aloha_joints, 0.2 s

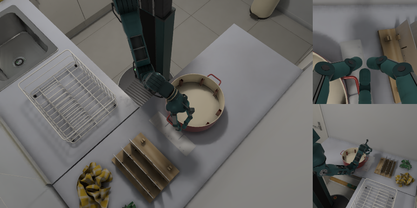R joints -56 42 105 37 -98 110, 356 517 171, 38 49 -78, 72 -69 -9, 9, tips 0 -14 153, 11 6 152, -11 6 152. Torso joints 588. Base. Camera 647 614 1115, -31 -24 -92, -60 80 -1
[-0.978, 0.739, 1.832, 0.650, -1.711, 1.916, 0.06, 0.000, -0.014, 0.153, 0.011, 0.006, 0.152, -0.011, 0.006, 0.152, 0.588, 0.000, 0.000, 0.000]

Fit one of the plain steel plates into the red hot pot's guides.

[-0.984, 0.763, 1.724, 0.630, -1.600, 2.014, 0.11, 0.000, -0.016, 0.153, 0.014, 0.008, 0.153, -0.014, 0.008, 0.152, 0.588, 0.000, 0.000, 0.000]
